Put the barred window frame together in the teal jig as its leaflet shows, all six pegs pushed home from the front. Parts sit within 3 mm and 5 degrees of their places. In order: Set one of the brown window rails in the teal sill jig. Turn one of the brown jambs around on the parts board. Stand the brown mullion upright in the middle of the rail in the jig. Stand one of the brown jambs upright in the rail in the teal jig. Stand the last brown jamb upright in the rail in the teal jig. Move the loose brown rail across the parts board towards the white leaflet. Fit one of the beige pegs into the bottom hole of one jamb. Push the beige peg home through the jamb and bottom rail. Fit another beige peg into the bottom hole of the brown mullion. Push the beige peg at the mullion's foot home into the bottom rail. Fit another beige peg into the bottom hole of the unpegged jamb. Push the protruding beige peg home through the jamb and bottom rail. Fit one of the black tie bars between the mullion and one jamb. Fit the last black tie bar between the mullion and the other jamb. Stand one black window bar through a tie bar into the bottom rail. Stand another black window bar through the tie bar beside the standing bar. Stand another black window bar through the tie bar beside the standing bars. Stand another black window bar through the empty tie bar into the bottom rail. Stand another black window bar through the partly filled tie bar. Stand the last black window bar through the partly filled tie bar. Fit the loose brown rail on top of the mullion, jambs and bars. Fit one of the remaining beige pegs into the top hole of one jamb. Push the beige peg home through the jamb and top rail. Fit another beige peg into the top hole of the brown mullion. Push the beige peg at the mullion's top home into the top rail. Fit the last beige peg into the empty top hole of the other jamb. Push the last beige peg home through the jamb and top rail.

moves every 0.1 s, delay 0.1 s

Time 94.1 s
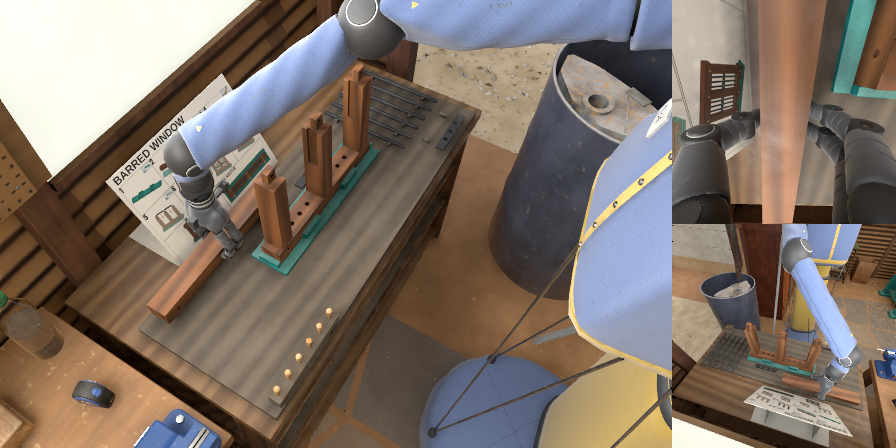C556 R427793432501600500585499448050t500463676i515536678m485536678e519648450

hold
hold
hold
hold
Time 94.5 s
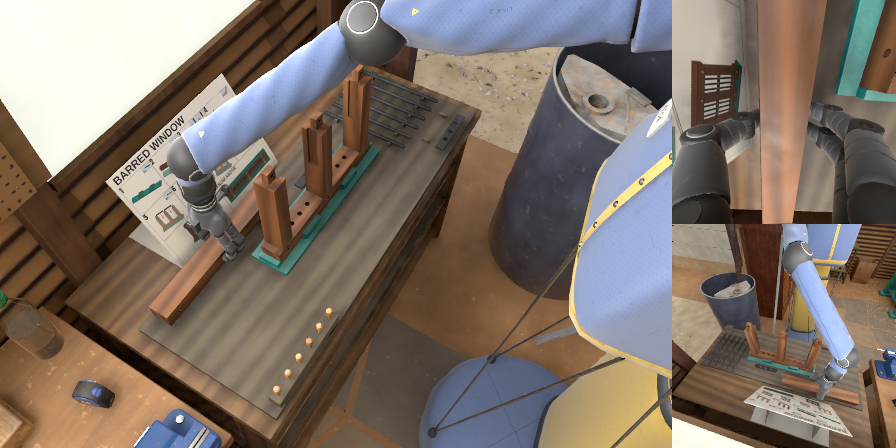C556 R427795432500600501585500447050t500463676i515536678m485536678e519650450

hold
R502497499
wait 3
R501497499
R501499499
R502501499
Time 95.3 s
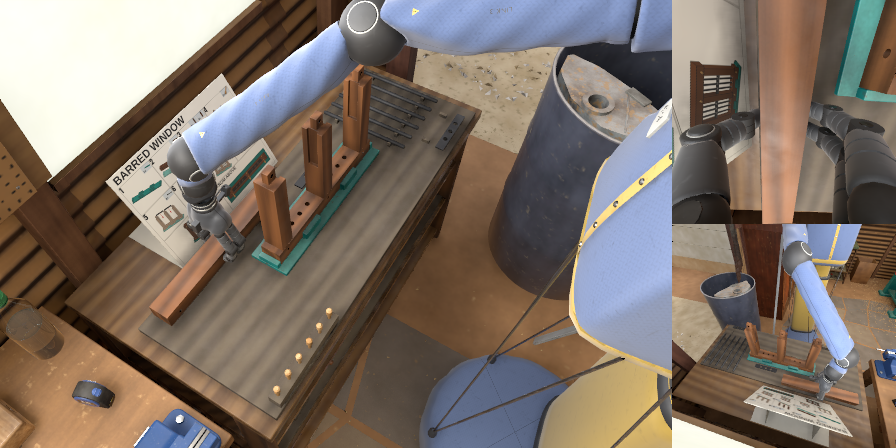C556 R427796432500600501585500447050t500463676i515536678m485536678e519650450

R502502499
R501501499
R501503499
R501496499
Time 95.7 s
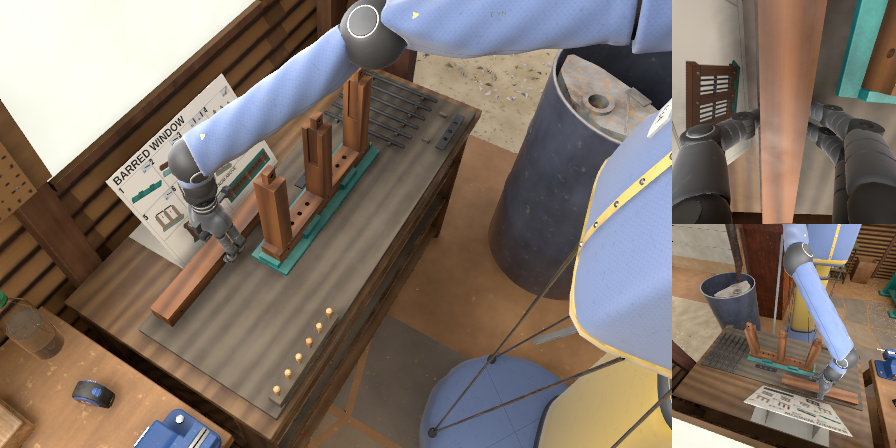C556 R428797432500600501585500447050t500463676i515536678m485536678e519651449

hold
hold
hold
hold
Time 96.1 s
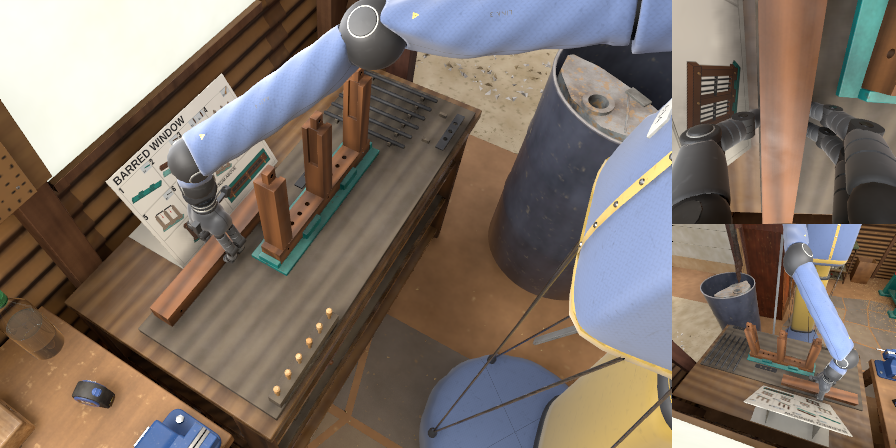C556 R428797432501600501585500447050t500463676i515536678m485536678e519651449

hold
R502499498t500514497i500489498m500489498
Rt500501500i500499500m500499500
Rt500499500i500501500m500501500
R501499499t500498500i500503500m500503500
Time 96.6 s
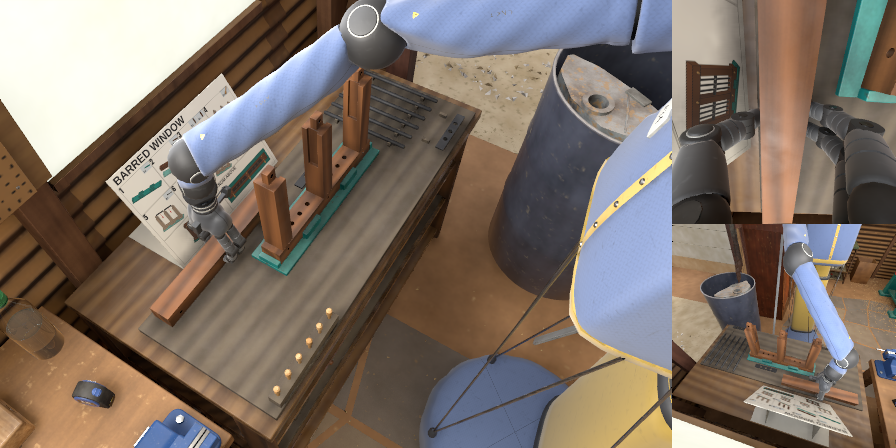C556 R428797432500600501585500447052t500462676i515536678m485536678e519651449

Rt500497500i500504500m500504500
Rt500494500i500507500m500507500
Rt500492500i500508500m500508500
hold
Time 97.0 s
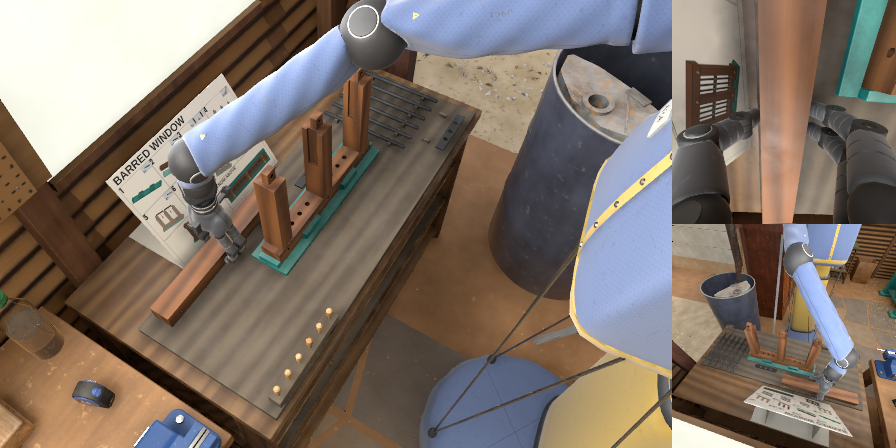C556 R428797432500600501585500447060t500458676i515541678m485541678e519651449

hold
hold
R501494499
R501484499
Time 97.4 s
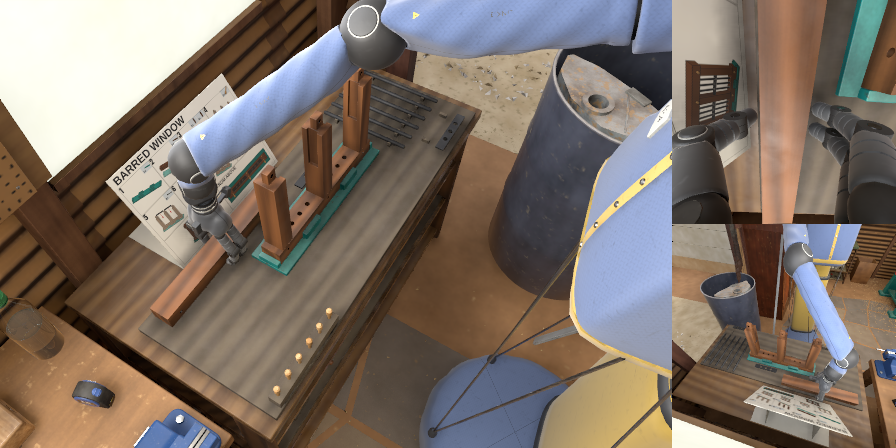C556 R428797432500600501585500447072t500452676i515546678m485546678e519651449

R502474500
R502466500
R501465499
R501473499
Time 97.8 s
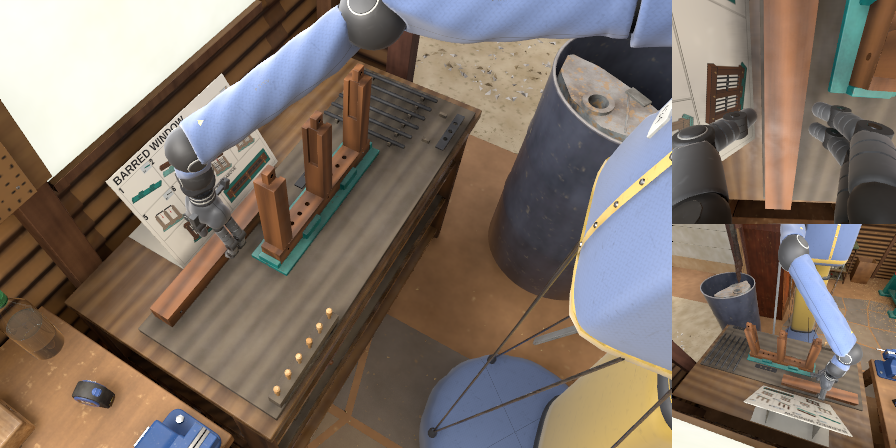C556 R428787432500600501585501447072t500452676i515546678m485546678e519643456

R502484498
R500492498
R500497499
hold
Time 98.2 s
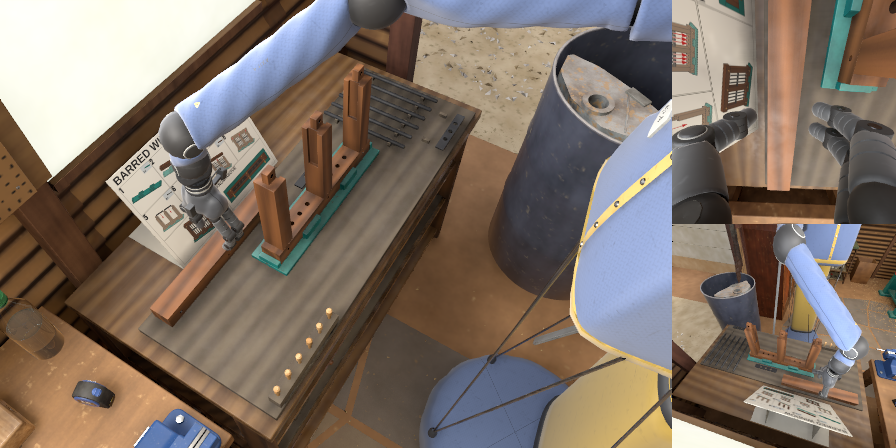C556 R428779432500600501585500447072t500452676i515546678m485546678e519638459

hold
R505490492499505499500t500508500i500492500m500492500
R510481483499510498500t500512500i500488500m500488500
R515471474498517497500t500512500i500488500m500488500
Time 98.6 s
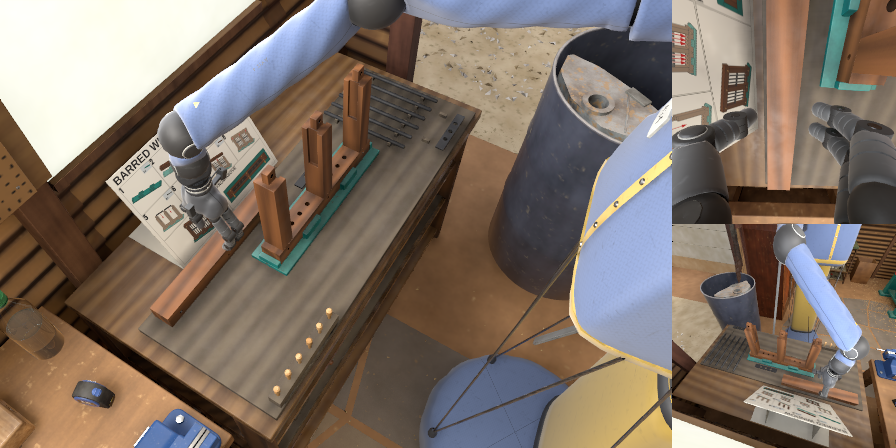C556 R428778431501600500584499445069t500454677i515545678m485545678e519637460

R520465466497523495500t500512500i500488500m500488500
R522460463497527494500t500512500i500487500m500487500e502490507
R524460462497529493500t500512500i500487500m500487500e503492507
R525462463496530493500t500503499i500497499m500497499e501489508
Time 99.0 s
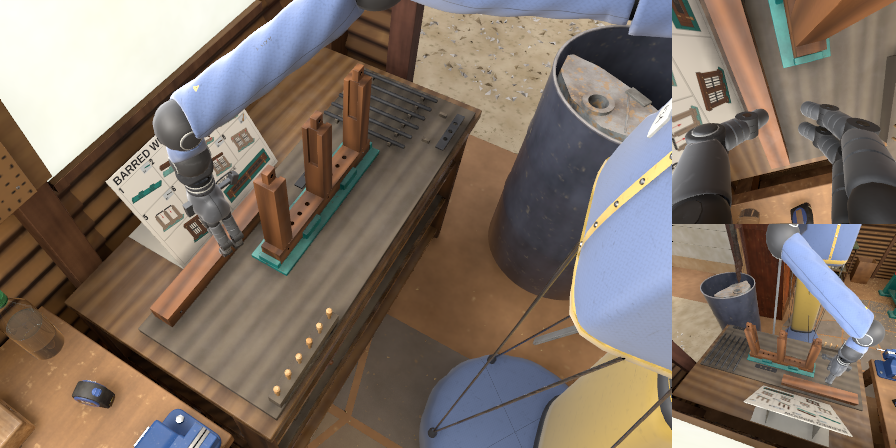C556 R436764418505600495562493421037t500470677i515529678m485529678e520632466

R526467465496530493500t500511496i500491497m500491497e503488510
R527472467496530493500t500502499i500497499m500497499e503489511
R528476470495530493500t500509498i500492498m500492498e505493515
R529482473494530493500t500514495i500488496m500488496e512506522
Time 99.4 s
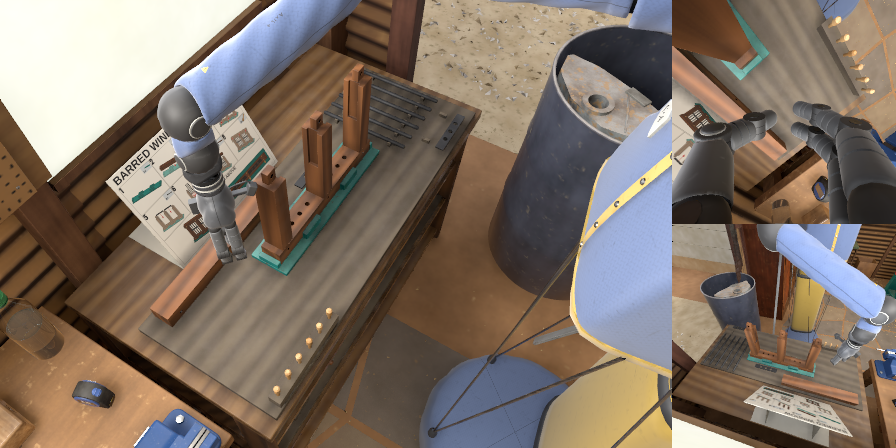C556 R447749403509599487520485403017t500480674i515520677m485520677e522626472

R529488477494530494500t500498502i500501501m500501501
R530499482492530494500t500498501i500501501m500501501
R531507487491529495500t500491504i500507503m500507503
R533517493489529496500t500495502
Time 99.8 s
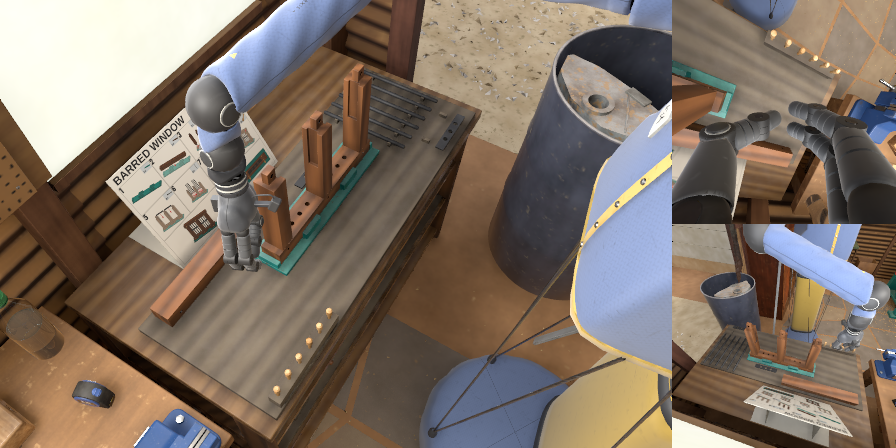C556 R459744393508596473474476406010t500483674i515516676m485516676e530632485

R534524497487528496500
R535529501486527496500e554552543
R536530503485527495500e560551540
R537530505484526494500e567552538
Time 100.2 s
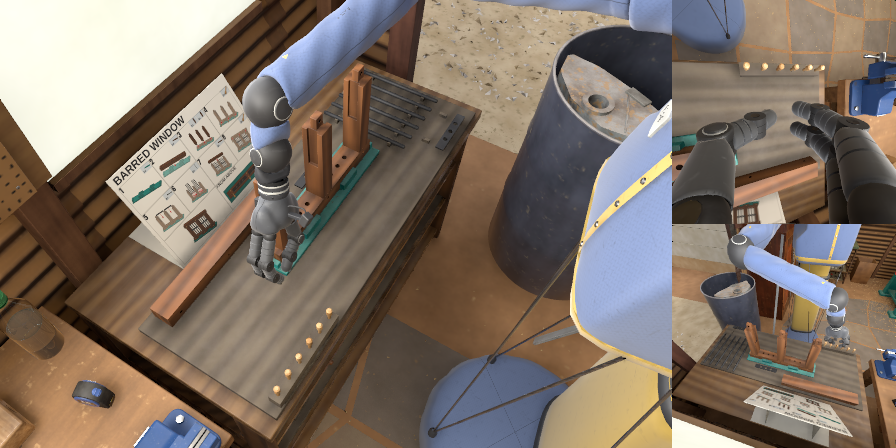C556 R473754391499590456437465431018t500479676i515519678m485520678e549652503

R539529507483525494500e573550535
R541529510481524493500e578547531
R542528512480522492500
R536528507482518493500
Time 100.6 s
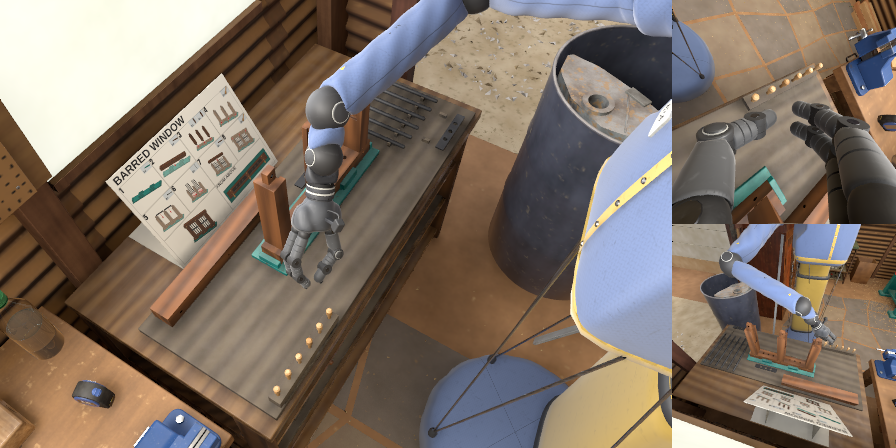C556 R490766394487577438413460469019t500479676i515520678m485520678e579673518

R528528500486514494500
R514524492491508497500
R504517487496503499500
R499508490
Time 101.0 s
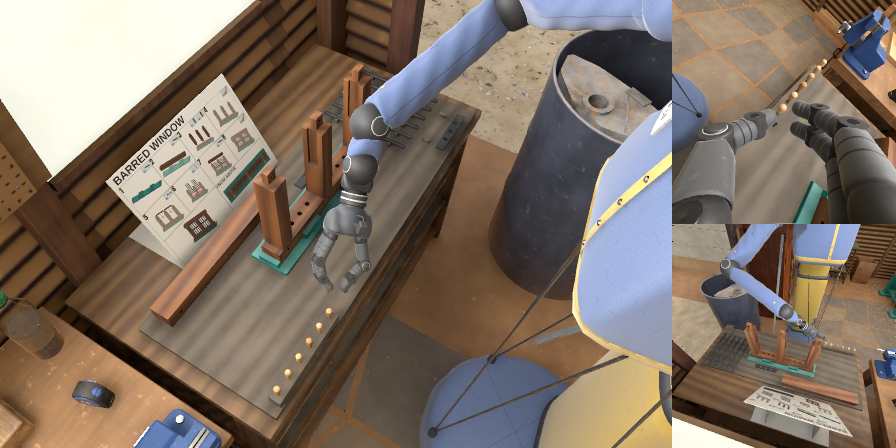C556 R501777395479565427406465496019t500479676i515520678m485520678e600687521

hold
hold
hold
hold
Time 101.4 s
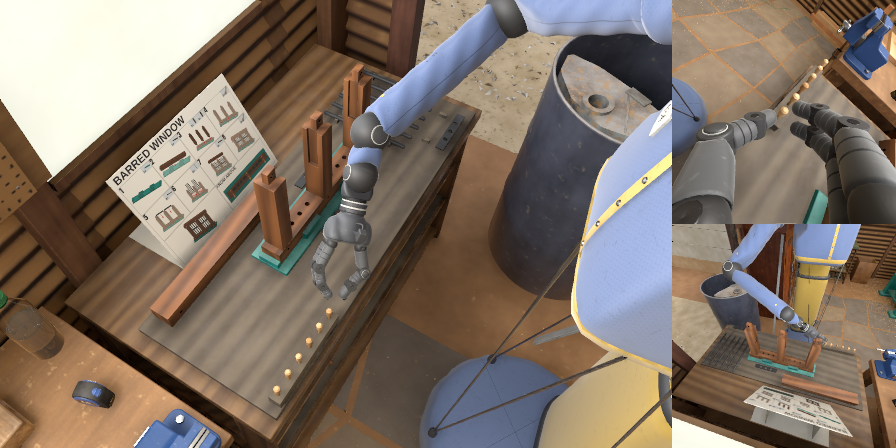C556 R501780393478564426406465497019t500479676i515520678m485520678e601689519

hold
hold
hold
hold
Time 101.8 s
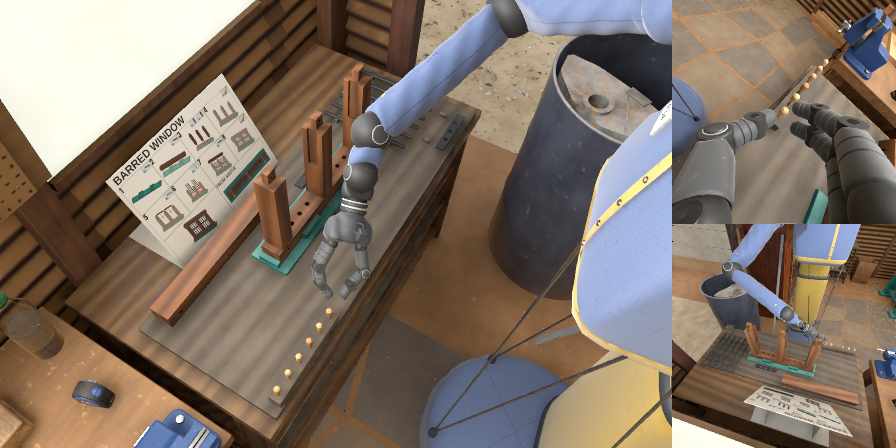C556 R501780393478564426406465497019t500479676i515520678m485520678e600689519

R500499499
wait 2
R498504494
R496509488
R495513484e491509489
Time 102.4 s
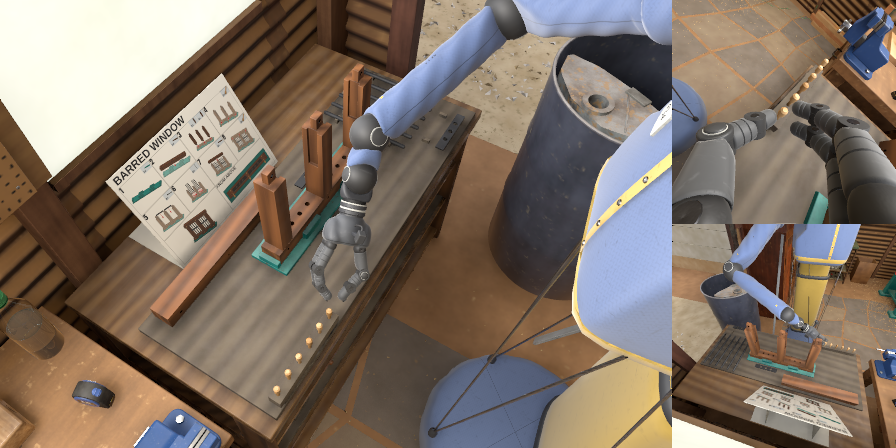C556 R500781392479564426406465497019t500479676i515520678m485520678e600689519

R495514482e490509488
R496512484e492508490
R498508488
hold
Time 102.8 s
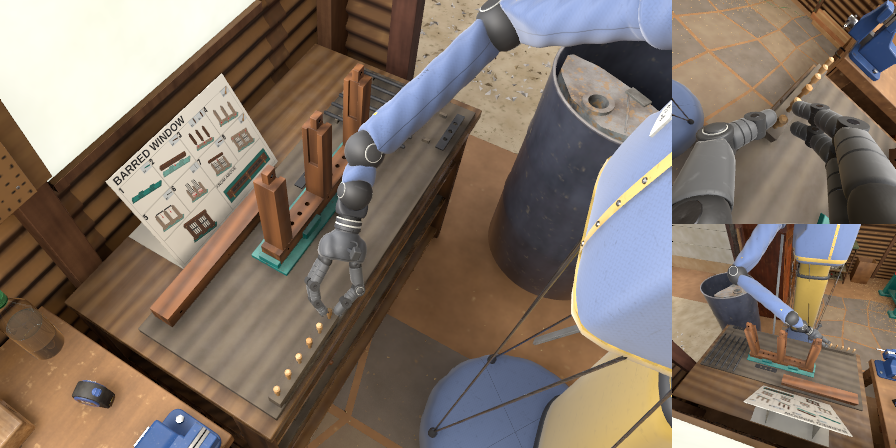C556 R498787385479564426406465497019t500479676i515520678m485520678e595693513

R501500498500501500500
hold
hold
Rt500504500i500497500m500497500
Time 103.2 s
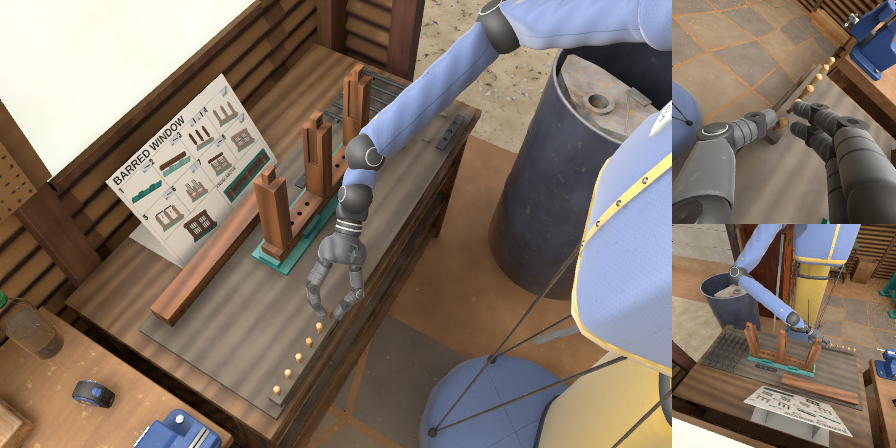C556 R498788384478564426406465498019t500479676i515520678m485520678e595694512

Ri500496500m500496500
Rt500505500i500496500m500496500
Rt500504500i500496500m500496500
Rt500504500i500496500m500496500
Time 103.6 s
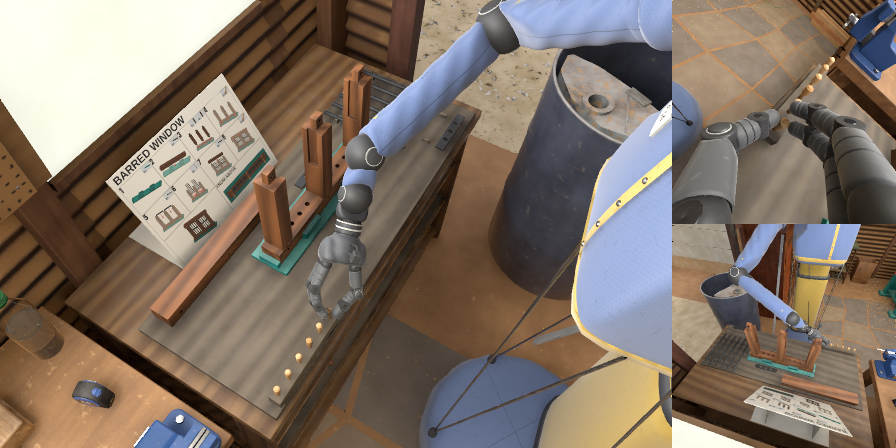C556 R498788384478564426406465498010t500483676i515516678m485516678e595694512

Rt500502500i500496500m500495500
Rt500499500i500496500m500501500
Ri500496501
Ri500496500
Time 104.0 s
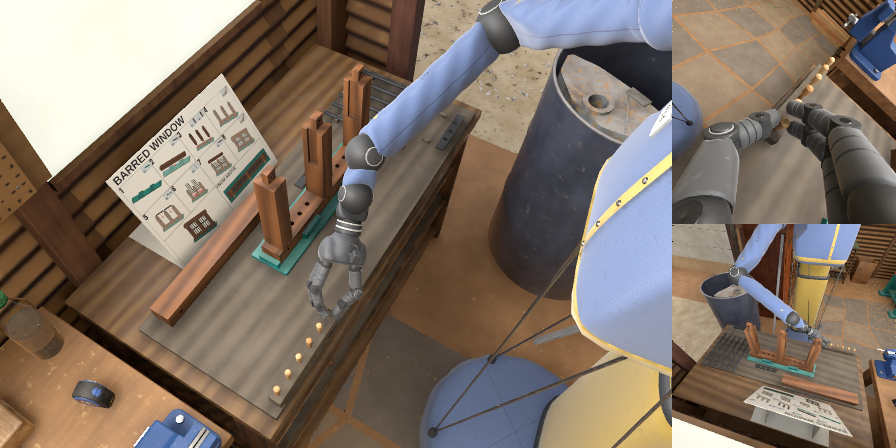C556 R498788384478564426406465498007t500484677i515511678m485515678e595694512

Rt500502499i500500499m500498499
Rt500505499i500499499m500495499
Ri500499499
R500498499t500504499
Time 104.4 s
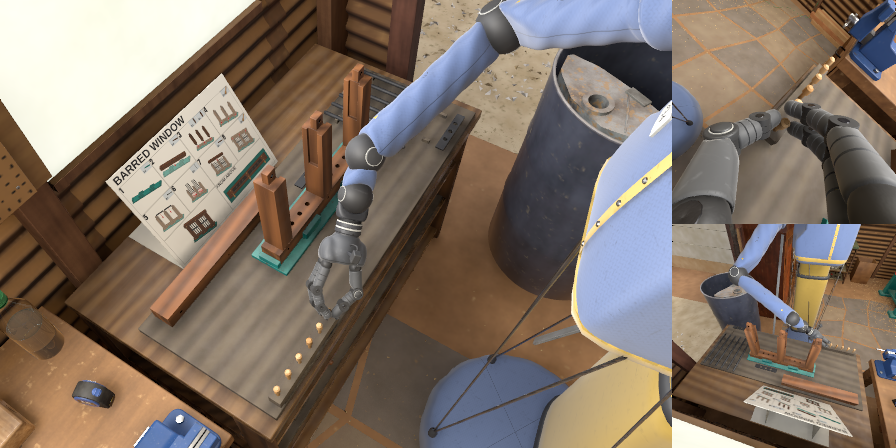C556 R498788384478564426406465498005t500485676i515509677m485515678e595694512

R500490499m500496499
R501481499i500499500
R501475499
R502473501501499501500
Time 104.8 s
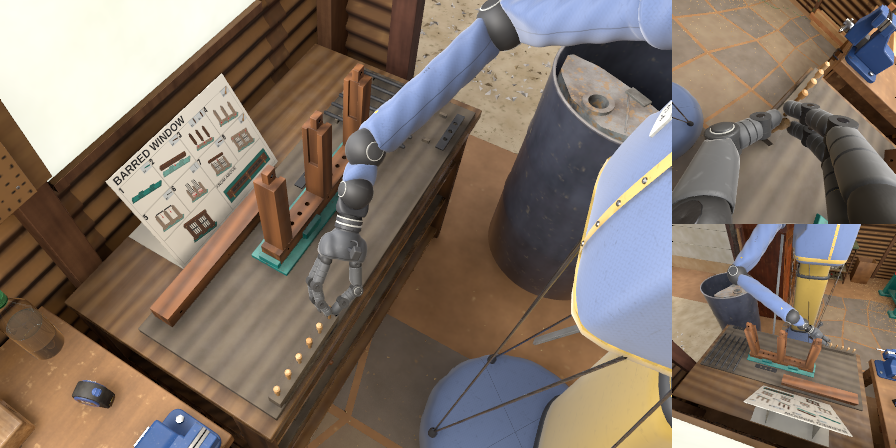C556 R498782385478564427406465498004t500486677i515508677m485515678e596693514

R505474510504498503500e503481516
R510478522508496507500e508476522
R516491537514494511500e518474526
R521503549518492514500e526475527
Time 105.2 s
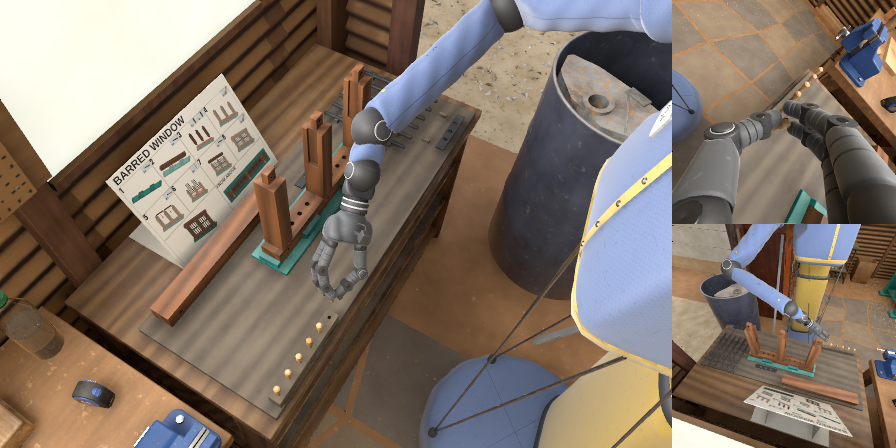C556 R501773392475569432410458490003t500486676i515508677m485515679e598686520

R523508554520491515500m500495498e529475527
R524510554521490515500e530476525
R523510554522489514500e531478522
R523510553522489513500e532480519
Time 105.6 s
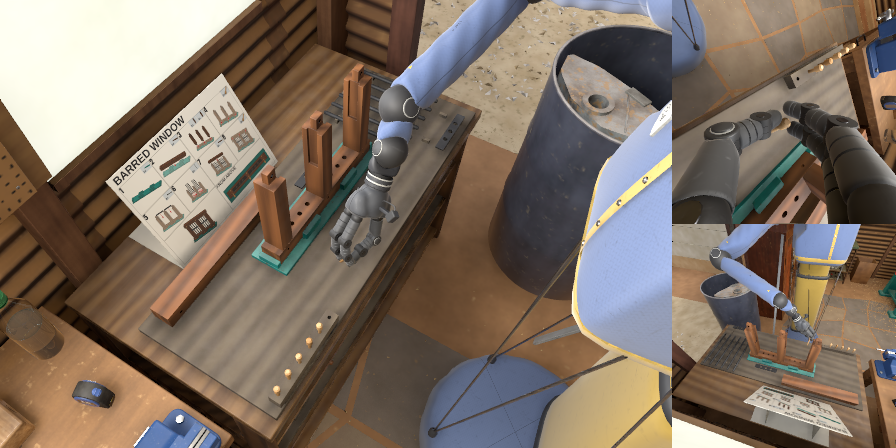C556 R511777417467580451424446463003t500486676i515508677m485515678e610675532

R523509553523489512500e533481518
R523509553523490511500e533483516
R523510554523489510500e534484514
R523510554524489510500e535485512
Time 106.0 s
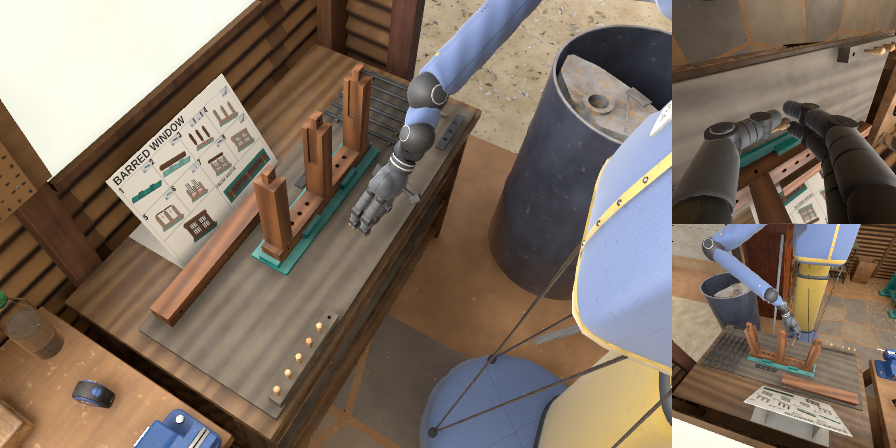C556 R521782441458587473442452434003t500486676i515508677m485515678e624667539

R523510554524489509500
R523510553524489508500
R523510553525489507500e534490506
R523511554526489506500e531490505
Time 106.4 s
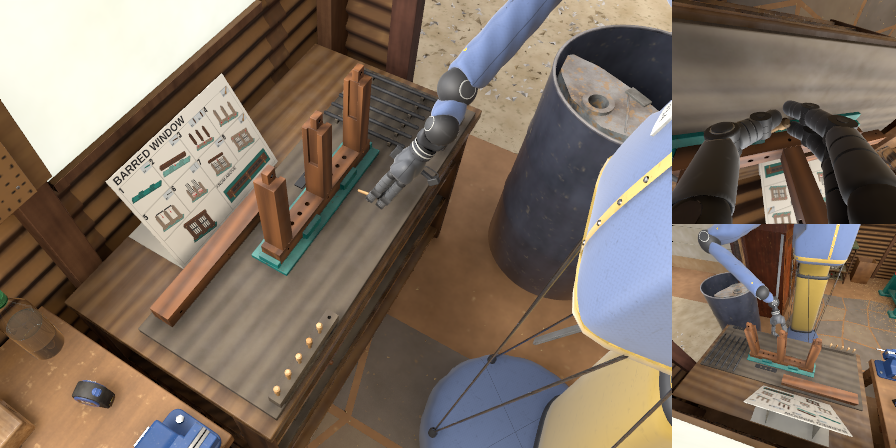C556 R531786466450587496461474412003t500486676i515508677m485515678e639661544

R522510554526489505500e529493503
R522510551525490504500e526497501
R519510546522492503500e520499500
R514509538518494503500e513501499
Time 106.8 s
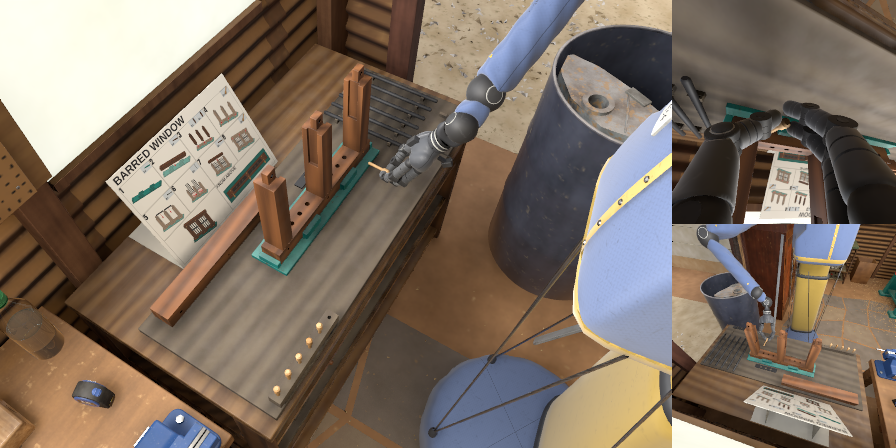C556 R540791490444581519477507403003t500486676i515508677m485515678e651658545

R505509526512496502500
R497509514506498501500
R494505505
hold
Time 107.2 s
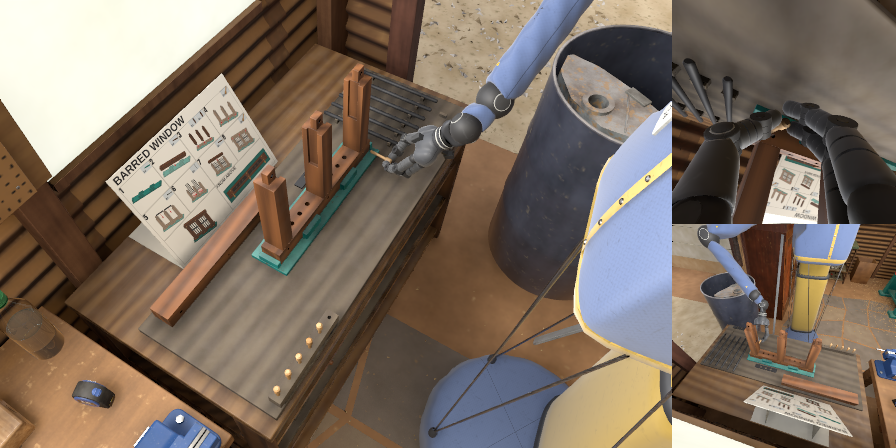C556 R542795501442577527482520404003t500486676i515508677m485515678e654659545

R500499499
hold
hold
hold
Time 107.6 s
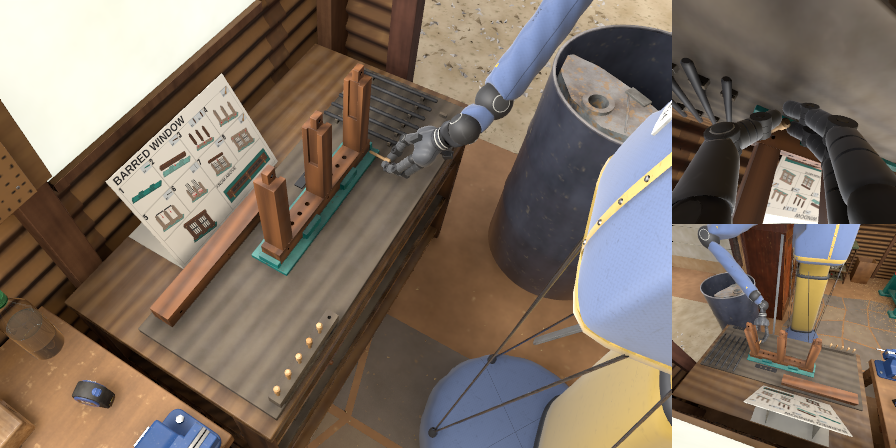C556 R541795501442577528482521404003t500486676i515508677m485515678e653659545

hold
R499498499501499500500
hold
R498499498501498499500
R498499498502498499500
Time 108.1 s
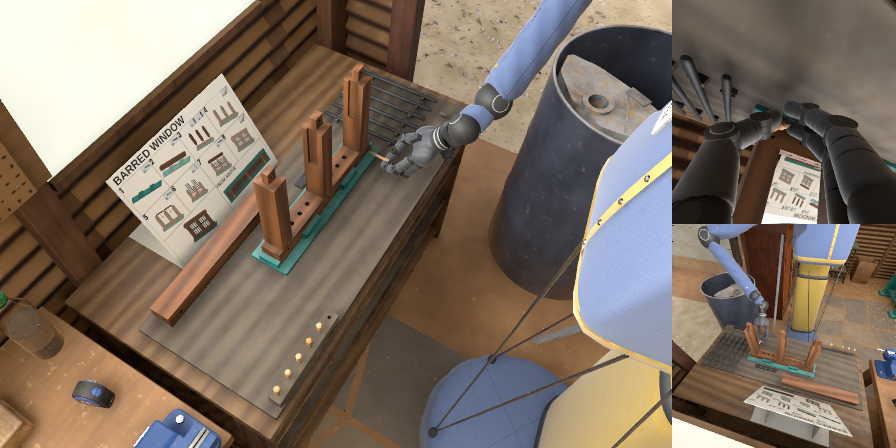C556 R541795501442577527483521404003t500486676i515508677m485515678e653659545

R498498498502498499500
R499498498502498499500
R498498497502498499500
R498499497502498499500
